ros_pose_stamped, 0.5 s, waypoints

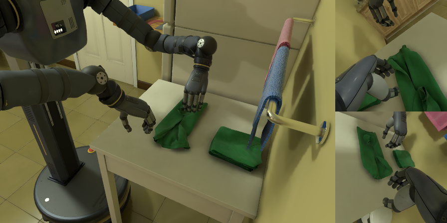R 458 -129 927, 1 0 -100, 77 64 0, 34, tips 15 22 124, 21 71 125, 4 71 125, -12 71 122, -28 74 109. L 567 89 905, -1 4 -100, -1 100 4, 36, tips 15 -21 124, 21 -73 125, 4 -72 125, -13 -74 122, -27 -75 110. Base. Camera 735 -614 1422, -27 74 -61, 93 37 4
right_pose: {position: {x: 0.4577, y: -0.1290, z: 0.9274}, orientation: {x: 0.423, y: 0.906, z: 0.000, w: 0.003}}
right_gripper: {position: 0.0338}
right_thumb: {thumb_x: 0.0152, thumb_y: 0.0224, thumb_z: 0.1244}
right_index: {index_x: 0.0214, index_y: 0.0714, index_z: 0.1252}
right_middle: {middle_x: 0.0042, middle_y: 0.0711, middle_z: 0.1251}
right_ring: {ring_x: -0.0123, ring_y: 0.0715, ring_z: 0.1218}
right_little: {little_x: -0.0277, little_y: 0.0737, little_z: 0.1094}
left_pose: {position: {x: 0.5669, y: 0.0889, z: 0.9048}, orientation: {x: 0.005, y: -1.000, z: -0.019, w: 0.003}}
left_gripper: {position: 0.0363}
left_thumb: {thumb_x: 0.0146, thumb_y: -0.0215, thumb_z: 0.1242}
left_index: {index_x: 0.0212, index_y: -0.0731, index_z: 0.1252}
left_middle: {middle_x: 0.0039, middle_y: -0.0724, middle_z: 0.1254}
left_ring: {ring_x: -0.0125, ring_y: -0.0737, ring_z: 0.1219}
left_little: {little_x: -0.0275, little_y: -0.0749, little_z: 0.1095}
base: {forward: 0.0000, left: 0.0000, turn_left: 0.000}

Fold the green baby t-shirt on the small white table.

right_pose: {position: {x: 0.4575, y: -0.1296, z: 0.9276}, orientation: {x: 0.423, y: 0.906, z: 0.000, w: 0.004}}
right_gripper: {position: 0.0331}
right_thumb: {thumb_x: 0.0155, thumb_y: 0.0230, thumb_z: 0.1243}
right_index: {index_x: 0.0214, index_y: 0.0705, index_z: 0.1252}
right_middle: {middle_x: 0.0043, middle_y: 0.0702, middle_z: 0.1251}
right_ring: {ring_x: -0.0123, ring_y: 0.0706, ring_z: 0.1218}
right_little: {little_x: -0.0276, little_y: 0.0731, little_z: 0.1094}
left_pose: {position: {x: 0.5667, y: 0.0880, z: 0.9048}, orientation: {x: 0.005, y: -1.000, z: -0.019, w: 0.003}}
left_gripper: {position: 0.0359}
left_thumb: {thumb_x: 0.0147, thumb_y: -0.0212, thumb_z: 0.1242}
left_index: {index_x: 0.0211, index_y: -0.0715, index_z: 0.1252}
left_middle: {middle_x: 0.0040, middle_y: -0.0718, middle_z: 0.1253}
left_ring: {ring_x: -0.0125, ring_y: -0.0732, ring_z: 0.1219}
left_little: {little_x: -0.0274, little_y: -0.0743, little_z: 0.1095}
base: {forward: 0.0000, left: 0.0000, turn_left: 0.060}
